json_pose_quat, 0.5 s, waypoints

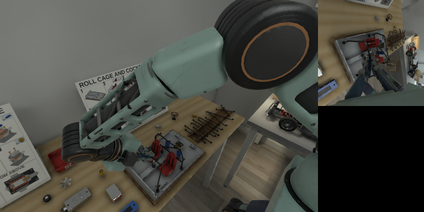R 447 200 119, 0 -67 -74, 1 -74 67, 3. Base. Camera 170 442 596, 57 -58 -59, -69 -72 4
{"arm": {"position": [0.447, 0.200, 0.119], "rotation": [0.361, 0.932, 0.004, 0.001], "gripper": 0.003}, "base": [0.000, 0.000, 0.000]}

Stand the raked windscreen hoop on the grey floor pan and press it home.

{"arm": {"position": [0.447, 0.201, 0.109], "gripper": 0.000}}
